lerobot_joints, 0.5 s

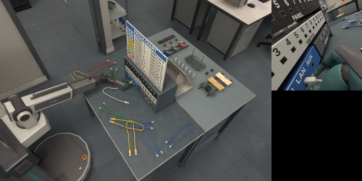R joints 7 73 173 -77 -44 168, 824 -230 62, 88 -22 -43, -25 -97 -2, 2, tips 15 32 121, 16 64 122, 7 35 82, -8 30 73, -18 31 65. Torso joints 704. Base. Camera 62 -990 1400, 44 40 -80, 67 -74 0
{"j1.pos": 7.1, "j2.pos": 73.3, "j3.pos": 172.9, "j4.pos": -77.1, "j5.pos": -44.5, "j6.pos": 167.8, "grip.pos": 2, "thumb_x.pos": 14.9, "thumb_y.pos": 32.3, "thumb_z.pos": 121.5, "index_x.pos": 15.6, "index_y.pos": 64.3, "index_z.pos": 122.4, "middle_x.pos": 6.9, "middle_y.pos": 34.9, "middle_z.pos": 81.5, "ring_x.pos": -8.3, "ring_y.pos": 29.7, "ring_z.pos": 72.8, "little_x.pos": -17.9, "little_y.pos": 31.2, "little_z.pos": 65.2, "t1.pos": 703.7, "forward.pos": 0.0, "left.pos": 0.0, "turn_left.pos": 0.0}

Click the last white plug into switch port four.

{"j1.pos": 5.3, "j2.pos": 77.0, "j3.pos": 150.3, "j4.pos": -65.5, "j5.pos": -61.6, "j6.pos": 162.0, "grip.pos": 10, "thumb_x.pos": 14.6, "thumb_y.pos": 27.6, "thumb_z.pos": 121.9, "index_x.pos": 14.6, "index_y.pos": 68.3, "index_z.pos": 123.4, "middle_x.pos": 5.9, "middle_y.pos": 35.9, "middle_z.pos": 86.5, "ring_x.pos": -8.3, "ring_y.pos": 31.7, "ring_z.pos": 78.1, "little_x.pos": -17.8, "little_y.pos": 32.7, "little_z.pos": 70.6, "t1.pos": 703.8, "forward.pos": 0.0, "left.pos": 0.1, "turn_left.pos": 0.0}
